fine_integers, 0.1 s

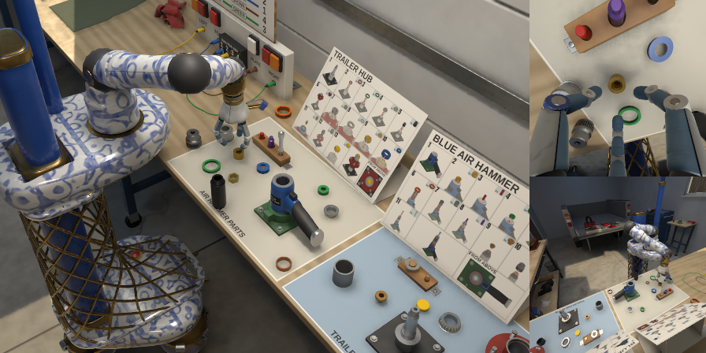R 375 -131 73, 2 0 -100, -80 -61 -1, 53, tips 0 -34 147, 29 17 146, -30 17 146. Base. Camera -378 -1334 1231, 43 60 -68, 81 -58 0
37511,-13112,7278,-28076,13914,-202,5275,0,-3438,14690,2942,1740,14638,-2992,1730,14642,0,0,0

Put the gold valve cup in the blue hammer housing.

37967,-13184,5296,-28072,13915,-191,5255,0,-3435,14695,2968,1769,14646,-2953,1681,14648,5,-11,5
